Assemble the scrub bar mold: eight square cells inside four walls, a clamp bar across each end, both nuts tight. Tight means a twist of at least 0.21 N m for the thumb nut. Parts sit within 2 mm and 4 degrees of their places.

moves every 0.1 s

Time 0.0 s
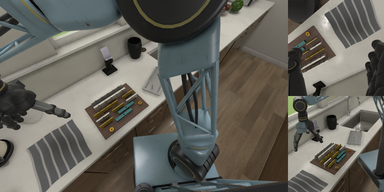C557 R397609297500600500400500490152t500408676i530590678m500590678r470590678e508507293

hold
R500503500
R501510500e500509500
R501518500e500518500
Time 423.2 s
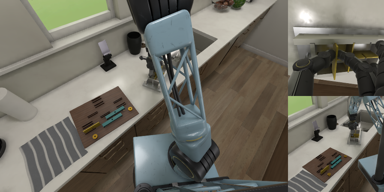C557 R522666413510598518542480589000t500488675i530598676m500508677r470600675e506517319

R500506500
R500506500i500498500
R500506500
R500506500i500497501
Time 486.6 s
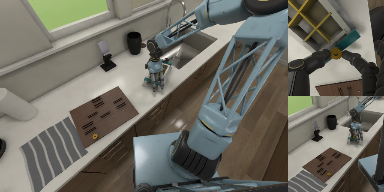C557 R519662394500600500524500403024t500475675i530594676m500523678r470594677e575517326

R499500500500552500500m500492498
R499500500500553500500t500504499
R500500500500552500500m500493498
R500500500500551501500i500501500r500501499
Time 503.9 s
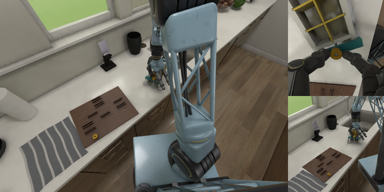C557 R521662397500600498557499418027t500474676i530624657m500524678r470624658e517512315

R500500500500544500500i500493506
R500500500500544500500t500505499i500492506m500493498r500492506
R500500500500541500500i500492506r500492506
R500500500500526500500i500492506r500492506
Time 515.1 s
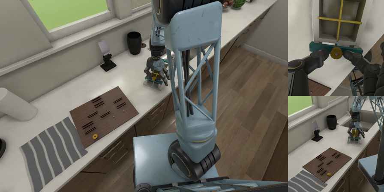C557 R521662397501600499596499471033t500471675i530609669m500527678r470609669e519512316

R499500500500448501500i500515490r500515489
R500500500500449500500i500511492r500511491
R500499500501449500500i500508493r500509493
R500499500500450500500
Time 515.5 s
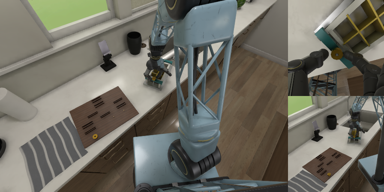C557 R521662397501600500590499543034t500471676i530621660m500528678r470623658e526511317

R501499500500451500500i500504496r500503498
R501500500500451500500i500503497
R500500499500451500500i500503497
R500500499500451500500i500503497
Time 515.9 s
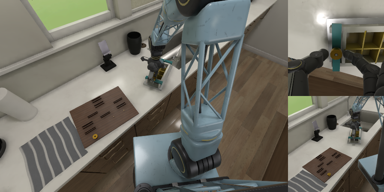C557 R521662397502600500542499591034t500471676i530619662m500528678r470624658e531510317

R500500500500451500500i500503497
R501500500500450500500i500506494r500501499
R501500500500450500500
R500500500500451500500
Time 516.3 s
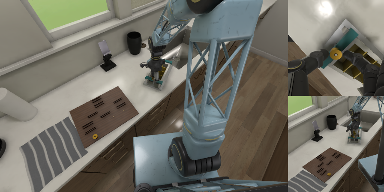C557 R521662397501600501473499596034t500471676i530619662m500528678r470624658e537510318

R500499500500451500500
R500499500500451500500
R501500500500451500500
R501500500500451500500
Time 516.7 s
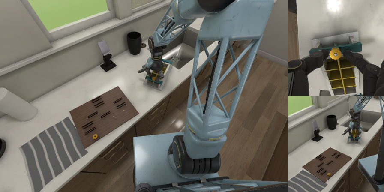C557 R521662397501600501417500556034t500471676i530619662m500528678r470623658e544510319

R500500500500451500500
R500500500500451500500
R500500500500451500500
R501500501500451500500
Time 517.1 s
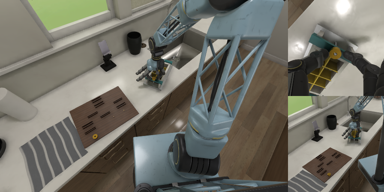C557 R521662397500600501401500490034t500471676i530619662m500528678r470623658e550510320

R501500500500451500500
R501500500500451500500i500503497
R500500500500450500500
R500500500500449500500i500506495
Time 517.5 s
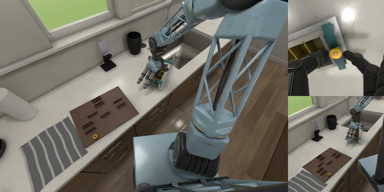C557 R521662397499600500431500428034t500471676i530617663m500528678r470623658e558512322

R500500500500452500500
R500499500500469500500
hold
hold
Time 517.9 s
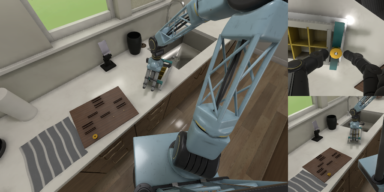C557 R521662397499600500462500407034t500471676i530624657m500528678r470623658e563513324

hold
hold
Rt500503501m500496500
R501500500500502500500t500506501m500494500
R501500501500504500500t500506500
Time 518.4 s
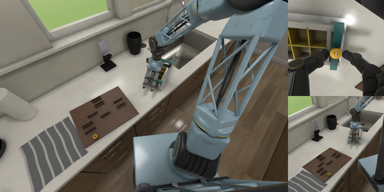C557 R521662397499600500460499408028t500473676i530624657m500524679r470623658e563513324

R500500500500509500500t500506500m500494500
R500500500500525500500t500502499m500497499
R500500500500541500500t500503498i500499501m500492497r500499500
R500500500500549500500t500505498i500494505m500490496r500496504
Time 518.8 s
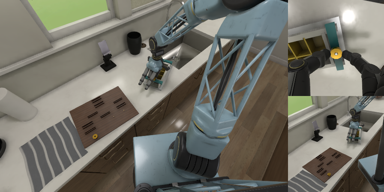C557 R521662397499600500427500432025t500475676i530624658m500523678r470621660e559512323

R500500500500550500500i500491507m500491497r500493506
R500500500500549500500i500491507r500494505
R500500500500549500500i500492506r500494505
R499500500500549501500i500492505r500495504
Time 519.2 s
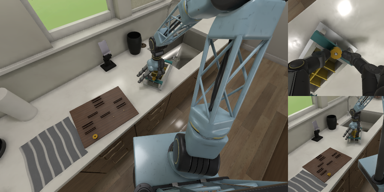C557 R521662397500600501400500495025t500475676i530614666m500523678r470614666e552511321

R499500500500549501500i500492505
R500500500500549500500i500492505r500498502
R499500500499549500500i500492505
R499500500500549500500
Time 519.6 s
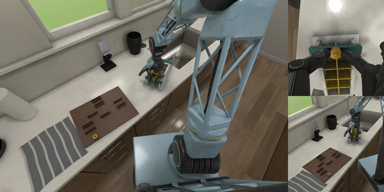C557 R522662397500600501420499560024t500475676i530604672m500523678r470611668e545510319

R500500500500549500500i500495503r500498501
R499500500500548500500
R499500500500548500500r500497502
R500500500500549500500r500496502
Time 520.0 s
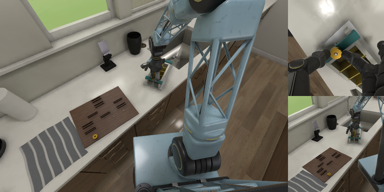C557 R521662397501600501477499597025t500475676i530601674m500523678r470609670e539510318

R499500500500549500500
R499500500500549500500
R500500500500549500500r500496502
R500500500500549500500
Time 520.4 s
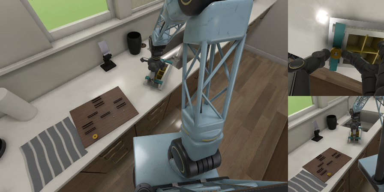C557 R522662397501600500545499590025t500475676i530601674m500523678r470604672e533510317

R499501500500549500500r500495502
R499501500500549500500
R499500500500549500500
R500500500500550500500
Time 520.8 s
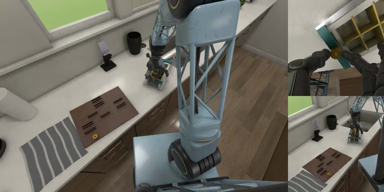C557 R521662397501600499592499540025t500475676i530601674m500523678r470600674e527510317

R500501500500551500500
R499501500500551500500
R499500500500551500500
R499500500500551500500
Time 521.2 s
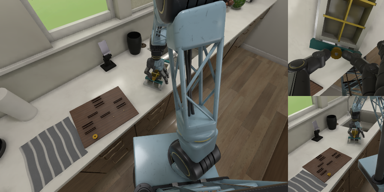C557 R521662397500600499595500469025t500476676i530601674m500524678r470600673e520511316

R500501500499551500500
R500501500499551500500
R500501500500551500500
R499500500500551500500
